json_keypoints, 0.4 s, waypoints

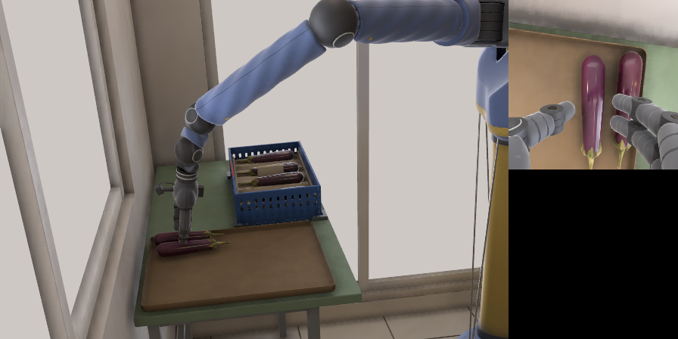R 581 -1013 931, -5 -21 -98, -90 -42 14, 46, tips 0 -35 176, 15 34 178, -15 34 178. Base. Camera 2005 -266 1765, -87 -31 -38, -31 95 -7
{"arm": {"points": [587.0, -988.0, 1048.5, 610.1, -999.7, 926.8, 550.9, -1027.3, 936.1], "thumb": [0.0, -34.9, 176.2], "index": [15.2, 33.6, 177.9], "middle": [-15.2, 33.6, 178.0]}, "base": [0.0, 0.0, 0.000]}

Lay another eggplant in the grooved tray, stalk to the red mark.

{"arm": {"points": [591.4, -1009.4, 1005.9, 604.9, -1001.7, 882.4, 547.3, -1032.0, 891.8], "thumb": [0.0, -33.9, 176.2], "index": [15.2, 32.5, 177.9], "middle": [-15.2, 33.4, 177.9]}}
